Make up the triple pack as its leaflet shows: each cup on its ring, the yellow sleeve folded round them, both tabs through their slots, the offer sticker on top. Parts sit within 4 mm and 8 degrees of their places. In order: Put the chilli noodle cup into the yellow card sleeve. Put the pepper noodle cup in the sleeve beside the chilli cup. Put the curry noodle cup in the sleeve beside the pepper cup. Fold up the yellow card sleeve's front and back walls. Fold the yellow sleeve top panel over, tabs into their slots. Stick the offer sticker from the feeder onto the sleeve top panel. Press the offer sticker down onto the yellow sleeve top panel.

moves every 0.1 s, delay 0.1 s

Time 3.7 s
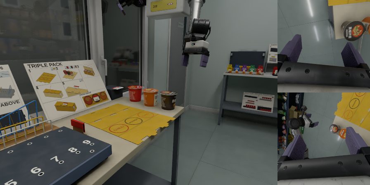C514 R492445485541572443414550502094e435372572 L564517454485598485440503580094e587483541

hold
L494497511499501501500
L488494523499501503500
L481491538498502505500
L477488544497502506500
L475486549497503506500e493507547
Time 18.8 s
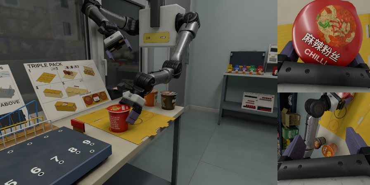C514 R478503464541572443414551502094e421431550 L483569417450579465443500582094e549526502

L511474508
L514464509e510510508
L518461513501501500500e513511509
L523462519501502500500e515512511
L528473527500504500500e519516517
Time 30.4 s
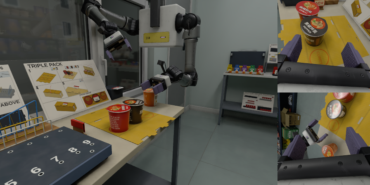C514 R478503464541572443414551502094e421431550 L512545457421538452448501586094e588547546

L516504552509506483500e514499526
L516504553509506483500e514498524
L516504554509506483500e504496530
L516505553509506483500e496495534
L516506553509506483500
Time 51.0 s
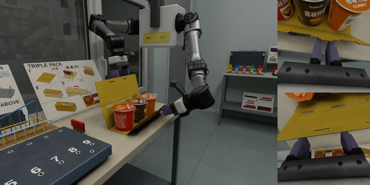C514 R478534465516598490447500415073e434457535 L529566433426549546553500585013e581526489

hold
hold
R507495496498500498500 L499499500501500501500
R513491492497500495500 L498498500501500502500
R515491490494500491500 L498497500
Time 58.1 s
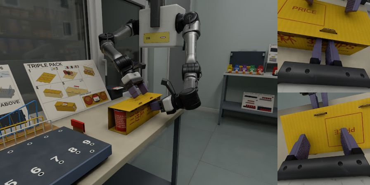C514 R503551449551580468447500415073e448486534 L516563441420535549553500585013e575530495

R499506501 L498500501
hold
hold
hold
R496495502500500500500 L508498497500501501531
R491482503500500499500 L519495494499501501500
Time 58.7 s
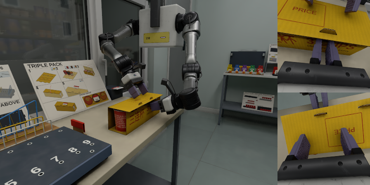C514 R503551449551580468447500415073e448486534 L516563441420534550553500585013e575530495

R486465499498500498500e480479504 L528490504494503503500e526507508
R482454495497500496500e478475505 L530486520488506505500e542516521
R481451494497500495500 L529485534486509506500e553516527
R482454494497499495500 L527485540485509507500e558511526
R486462494498499496500 L523485540485509508500e554507525
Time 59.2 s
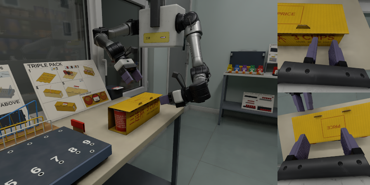C514 R495532448555576465447500415073e439477536 L529557449423538551560517578033e590534501

R490474496 L519486539485510508500
R495487499499500499500 L510488538485510508500
L503490537485509508500
L494493536485509508500
L488496535485509507500
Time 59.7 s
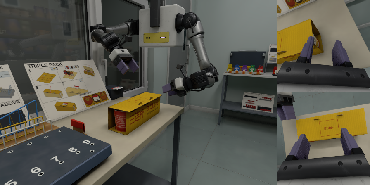C514 R491522446558573464448500415073e435472537 L535551469426542552567545559044e609538514

L480498534485509507500
L474499533485509507500
R500500500 L468500532485509507500
L464501531485509507500
L463502531485509507500
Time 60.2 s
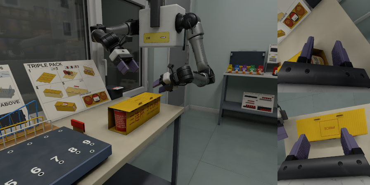C514 R492522446558573464448500415073e435472537 L522550486429548551568566532044e608541524

L463502531485509507500e479507512
L463502531485509507500
L462502532485509507500
L462502531485509507500
L463502531485509508500
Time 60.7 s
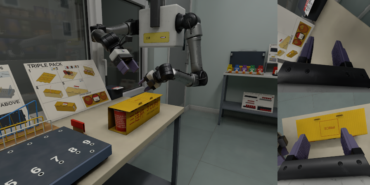C514 R491522446558573464448500415073e435472537 L503551502431553549562579501044e598545529

L463502531485509508500
L463503531485509507500
L462505530487507505500e474502511
L463507528490505504500e473502513
L469508523495503503500
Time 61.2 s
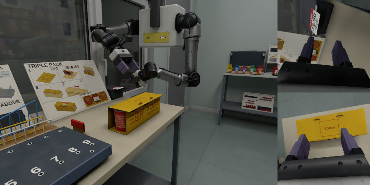C514 R492522446558573464448500415073e435472537 L483553518432557545550582472044e586546533

L479508515
L490505507
hold
hold
hold
hold
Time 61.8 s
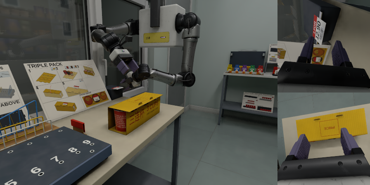C514 R492522446558573464448500415073e435472537 L475556524431557545548582469044e579546537

hold
L494503504
L488506508
L483507512
L483507512
L485506510
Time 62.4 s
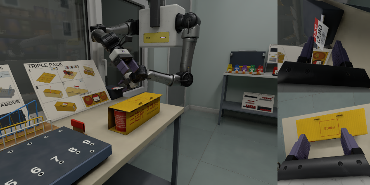C514 R491522446558573464448500415073e435472537 L470558527431557545548582469044e576546538

L488505508
L493503505499499500500
hold
L500500500500500500500
hold
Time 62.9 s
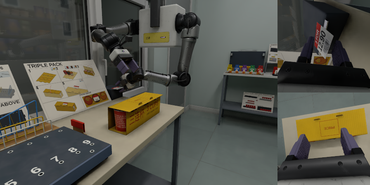C514 R492522446558573464448500415073e435472537 L466560530431557544548582469044e572546540

hold
L500500501500500500492
hold
hold
hold
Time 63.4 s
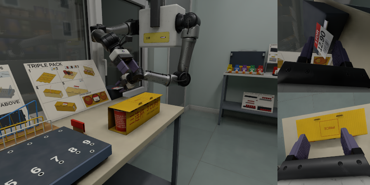C514 R492522446558573464448500415073e435472537 L466560530431557544548582469044e572546540

hold
L500499500500500500492
hold
L500500499500500500492
hold
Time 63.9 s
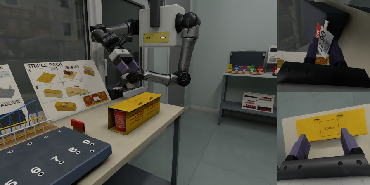C514 R491522446558573464448500415073e435472537 L466560530431557544548582469024e572546540

L500500500500500500492
hold
L500500500500500500495
L500500500
L500500500500500500497
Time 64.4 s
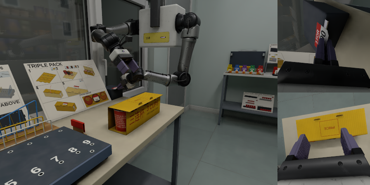C514 R491522446558573464448500415073e435472537 L466560530431557544548582469004e572546540

hold
L500500500498500502500
L500500500495500503500
L501499500493500504500
L501499500492500505500
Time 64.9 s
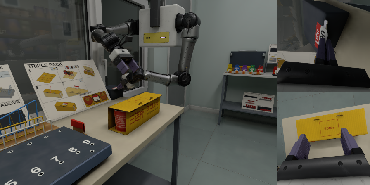C514 R491522446558573464448500415073e435472537 L466560530430557542547582466001e573546540

L501499499493500505500
L501498499494500504500
L501496498
L502495498
L501495497
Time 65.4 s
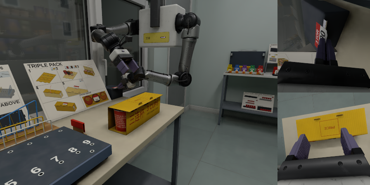C514 R491522446558573464448500415073e435472537 L466559530428557539544581463001e574547541

hold
hold
hold
hold
hold
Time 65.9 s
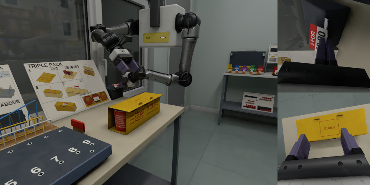C514 R491522446558573464448500415073e435472537 L466558530427557538543581460000e575547541

L506490496
L513479491
L524473481499500499500
L531475471499500498500
L536481463499500496500
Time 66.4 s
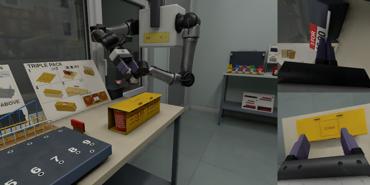C514 R491522446558573464448500415073e435472537 L473550524428558538543581460000e578547538

L537489459499500495500e521496475
L538494457499500495500
L538495457500499495500
L539495456499499495500
L538495456499500495500
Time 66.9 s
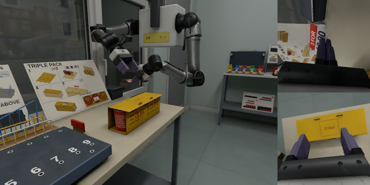C514 R491522446558573464448500415073e435472537 L493545503432564536551576459000e590544525

L537495456499500495500
L535495455499500494500e518488475
L529496452499499494500
L521497449499499494500
L510498446499499494500
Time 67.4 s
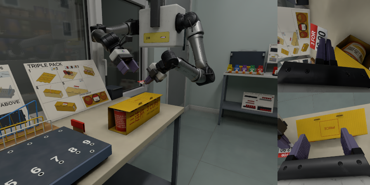C514 R492522446558573464448500415073e435472537 L511542479439571534558570458000e601538511

L500499444498500494500
L488500445498500494500
L480502447499499494500
L475503449499499494500
L475503453498499495500
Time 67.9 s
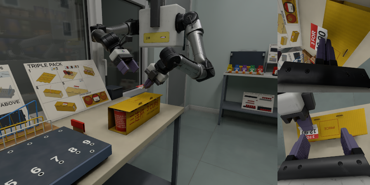C514 R491522446558573464448499415073e435472537 L507542451446578533565563458000e592528492

L479502463498499496500
L485502475
L492502488499500498500
L497501496
hold
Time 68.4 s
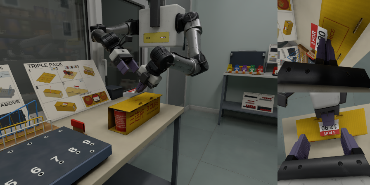C514 R491522446558573464448500415073e435472537 L500543436451581532569559457000e578518481

hold
L499508501499499500500
L498515502497499499500
L500516502496499496500
L501511501494500492500
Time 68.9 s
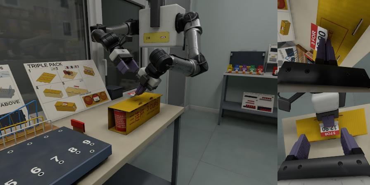C514 R491522446558573464448500415073e435472537 L499547437451582529570557456000e577519482

L502507498493500490500
L502506498493500490500
L502507499495500491500
L501507500496500493500
L500506499497500495500
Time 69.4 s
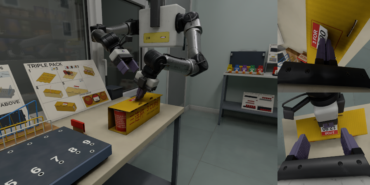C514 R492522446558573464448500415073e435472537 L500551436466592520578540451000e577518482

L500505500498500497500
L500504500498500498500
hold
hold
L500502500500500499513
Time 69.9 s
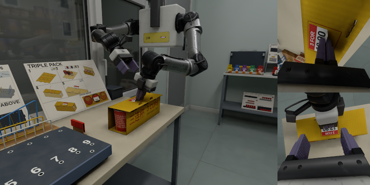C514 R491522446558573464448500415073e435472537 L500553436470594517579535450000e576518482

hold
hold
hold
hold
hold
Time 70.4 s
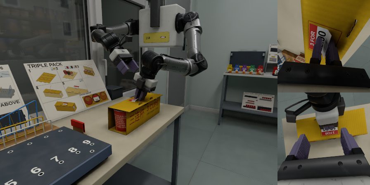C514 R491522446558573464448500415073e435472537 L500553436470594516580534450013e576518481

L501501501
L502496500
L504489499
L505484497
L504484497
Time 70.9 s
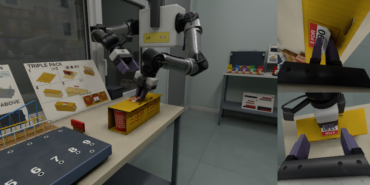C514 R492522446558573464448500415073e435472537 L501550436470594516580534450013e576518481

L496490502
L488498508
L485507510
L488513507
L493516504
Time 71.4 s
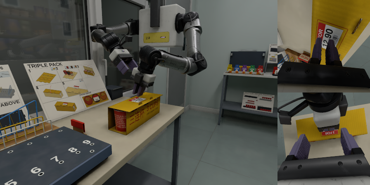C514 R491522446558573464448500415073e435472537 L497548438470594517580534450013e575517481

L497515502
L500510501
hold
hold
L501494500500500500540
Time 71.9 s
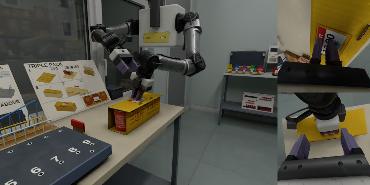C514 R491522446558573464448500415073e435472537 L496553439470594517580534450013e573518482

L502485499501500501540
L509475495502500503540
L517472489504500506540
L526471485506500508533
L529471484507500509500
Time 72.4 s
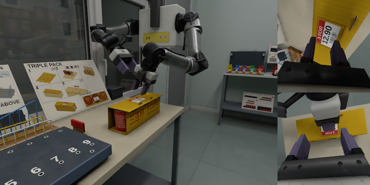C514 R491522446558573464448500415073e435472537 L501543436465591520578540451041e576517480

L529472484507501509500
L527474484506501509500
L521481488505500507500
L514487492503500505500
L506494497502500502500
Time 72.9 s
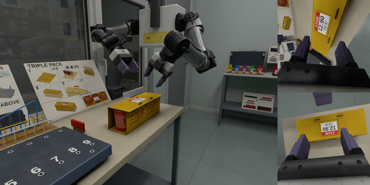C514 R492522446558573464448500415073e435472537 L514530429452583530570556456061e586513477

hold
L500500500
hold
hold
hold
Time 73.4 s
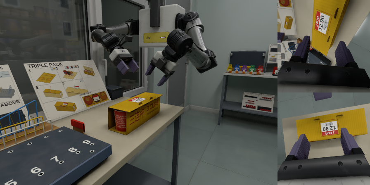C514 R491522446558573464448500415073e435472537 L516529428452582531570557457061e586513476

hold
hold
hold
hold
hold
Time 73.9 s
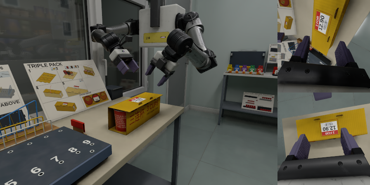C514 R491522446558573464448500415073e435472537 L516529428452582530570557457061e586513476

done
